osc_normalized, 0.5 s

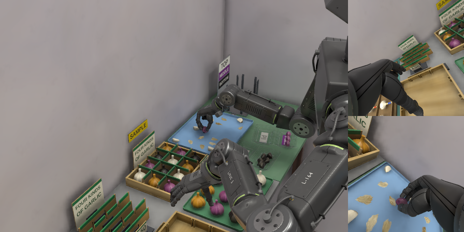R 500 -420 51, 4 -2 -100, 94 -33 4, 12, tips 13 27 105, 20 50 105, 5 51 106, -8 35 51, -18 34 46. L 436 181 198, 0 0 -100, -100 0 0, 81, tips 13 10 103, 18 -89 104, 3 -90 105, -11 -90 102, -24 -88 86. Base. Camera 264 1099 1033, 20 -83 -52, -98 -22 -3

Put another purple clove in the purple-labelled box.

[-0.757, -0.061, -0.001, 0.010, 0.025, 0.163, 1.00, 0.000, 0.000, 0.000, 0.000, 0.000, 0.000, 0.000, 0.000, 0.000, 0.000, 0.000, 0.000, 0.000, 0.000, 0.000, 0.000, 0.000, 0.000, 0.000, 0.000, 0.000, -1.00, 0.000, 0.000, 0.000, 0.000, 0.000, 0.000, 0.000, 0.000, 0.000, 0.000, 0.000, 0.000, 0.000, 0.000, 0.000, 0.000, 0.000, 0.000]
